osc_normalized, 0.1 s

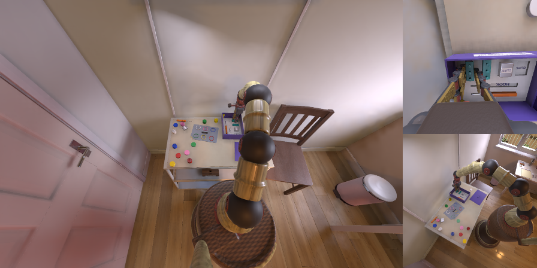R 643 -416 46, 2 -2 -100, -91 42 -3, 22. Base. Camera 45 158 951, 52 -22 -83, -38 -92 0

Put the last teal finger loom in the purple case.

[0.005, -0.009, -0.008, 0.000, 0.000, 0.000, 0.74, 0.000, 0.000, 0.000]
